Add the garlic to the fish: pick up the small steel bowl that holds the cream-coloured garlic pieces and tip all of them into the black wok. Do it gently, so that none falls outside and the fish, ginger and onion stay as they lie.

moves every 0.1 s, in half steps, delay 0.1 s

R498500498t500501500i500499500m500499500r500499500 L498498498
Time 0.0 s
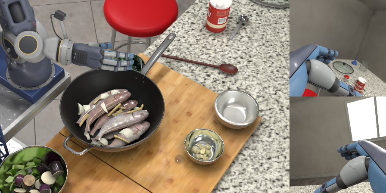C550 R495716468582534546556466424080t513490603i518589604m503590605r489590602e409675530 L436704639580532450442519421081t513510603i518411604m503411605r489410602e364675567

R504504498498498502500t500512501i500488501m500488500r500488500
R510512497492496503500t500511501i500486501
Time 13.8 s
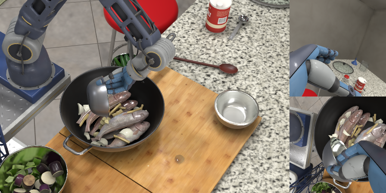C550 R482762482407532483524590537000t514535604i517545605m505542605r490542601e464687519 L436704639580532449442519421081t513510603i518411604m503411605r489410602e364675567

R497484482511506463500i499484492
R503486482509506463500
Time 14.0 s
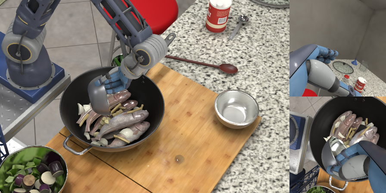C550 R481761480412545487537584540000t514535604i518545605m505542605r490543601e458684518 L436704639580532449442519421081t513510603i518411604m503411605r489410602e364675567

R509488481509506463500
R515490481509506463500
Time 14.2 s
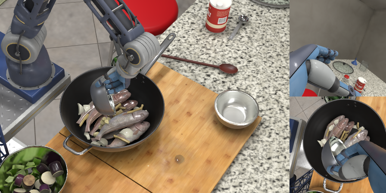C550 R482760478419558491549577541000t514535604i518545605m505542605r490543601e453682517 L436704639580532449442519421081t513510603i518411604m503411605r489410602e364675567

R519494481509506463500
R525496482507508462500
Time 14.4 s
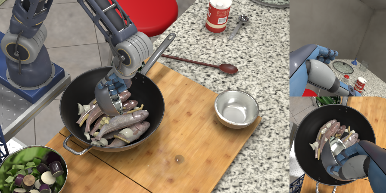C550 R485760477427568494560567543000t514535604i518545605m505542605r490543601e450681516 L436704639580532449442519421081t513510603i518411604m503411605r489410602e364675567

R532500480507508462500
R538502481507508462500
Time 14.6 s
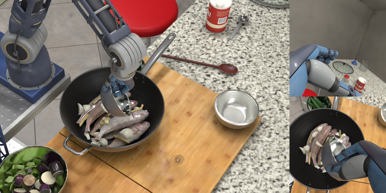C550 R488760475437578498570557542000t514535604i518545605m505542605r490543601e448680515 L436704639580532449442519421081t513510603i518411604m503411605r489410602e364675567

R541504481507508462500
R545506483505508462500
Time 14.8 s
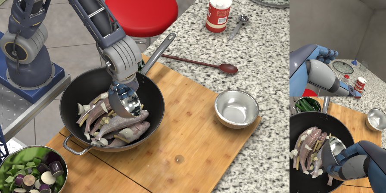C550 R493761473449586502579546541000t514535604i518545605m505542605r490543601e447680514 L436704639580532449442519421081t513510603i518411604m503411605r489410602e364675567

R551510484505508462500
R557516484505510462500
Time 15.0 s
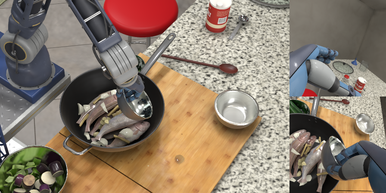C550 R499762472461592505585534540000t514535604i518545605m505542605r490543601e447680513 L436704639580532449442519421081t513510603i518411604m503411605r489410602e364675567

R559520482503510462500
R563522483501510462500
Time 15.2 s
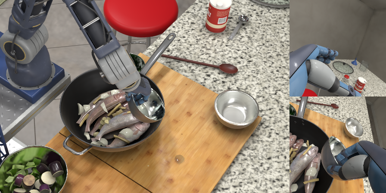C550 R506764470474596508591521537000t514535604i518545605m505542605r490543601e448681511 L436704639580532449442519421081t513510603i518411604m503411605r489410602e364675567

R567526485503510462500
R571534485503510462500
